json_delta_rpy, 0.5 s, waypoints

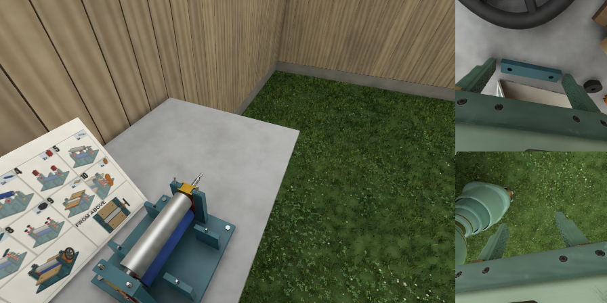R 321 -423 304, 1 1 -100, 39 -92 0, 76. L 193 512 17, 28 -15 -95, 49 87 0, 108. Base. Head -6 43. Camera 154 -8 563, 73 -7 -68, -10 -100 0

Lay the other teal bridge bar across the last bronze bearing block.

{"right": {"position": {"x": -0.1, "y": -0.1, "z": 0.0}}, "left": {"position": {"x": -0.2, "y": -0.3, "z": 21.5}, "grip": 0.79}, "base": {"forward": 0.0, "left": 0.1, "turn_left": 0.0}}
